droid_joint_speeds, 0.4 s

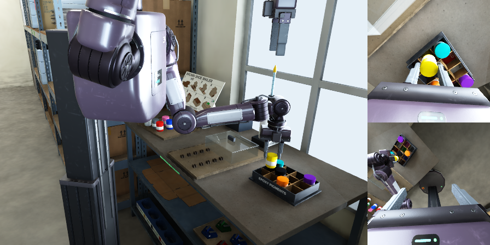R joints 164 -5 -137 89 -30 74 -166, 443 28 541, 0 0 -100, 0 -100 0, 110. L joints 15 2 10 88 -4 -103 82, 519 302 101, 0 0 -100, 100 -3 0, 41. Torso joints 815. Base. Camera 325 -746 608, -15 93 -35, 99 16 1

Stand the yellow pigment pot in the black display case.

[0.00, 0.00, 0.00, 0.00, 0.00, 0.00, 0.00, 0.00, -0.03, 0.01, -0.01, -0.24, 0.02, 0.26, -0.01, 0.72, 0.000, 0.000, 0.000, 0.000]
